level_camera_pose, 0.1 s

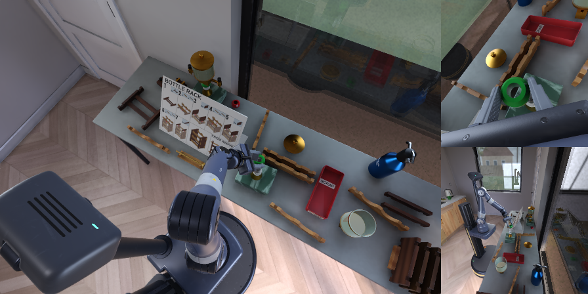R 118 914 316, 69 70 21, 24 6 -97, 45. Base. Camera 1934, -4 92 38, 100 4 0
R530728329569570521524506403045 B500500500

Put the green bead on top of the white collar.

R519730325568572513515504401036
